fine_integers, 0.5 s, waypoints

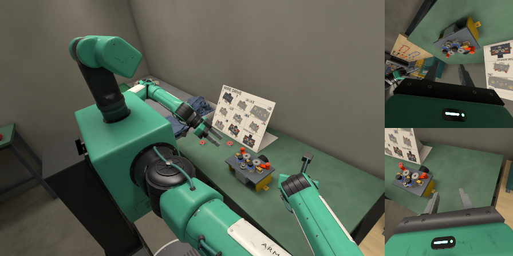R 490 -301 219, 63 39 -67, 52 -85 -1, 50. L 432 62 236, 39 -60 -70, 76 64 -13, 50. Base. Camera -4 -575 851, 37 74 -56, 82 -54 -18
48968,-30137,21866,-25849,-7236,-11352,4984,43245,6177,23622,9625,22259,-5584,4992,0,0,0

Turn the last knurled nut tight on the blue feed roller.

done
